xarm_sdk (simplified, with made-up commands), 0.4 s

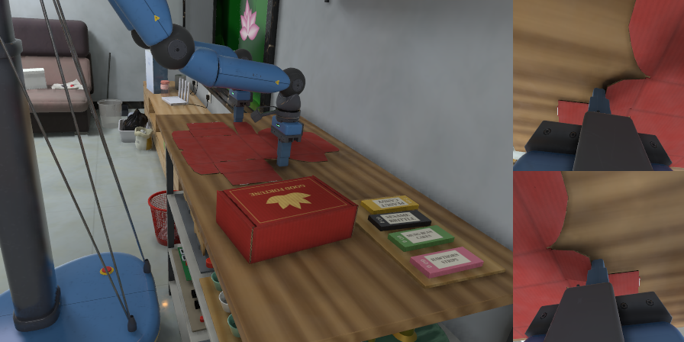R 585 -188 23, 0 0 -100, 3 -100 0, 0. L 575 196 23, 0 0 -100, 2 -100 0, 0. Base. Camera 129 -1119 431, 35 85 -39, 94 -35 7
right.set_servo_cartesian([584.7, -188.2, 22.6, 179.9, 0.0, 1.5])
right.set_gripper_position(0)
left.set_servo_cartesian([574.9, 196.4, 22.5, -180.0, 0.0, 1.4])
left.set_gripper_position(0)
base.move(0.0, 0.0, 0.0)

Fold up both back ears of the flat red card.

right.set_servo_cartesian([584.1, -168.0, 52.0, 180.0, -0.1, 1.5])
right.set_gripper_position(13)
left.set_servo_cartesian([575.5, 176.1, 52.0, -180.0, 0.0, 1.4])
base.move(-0.1, 0.0, 0.0)
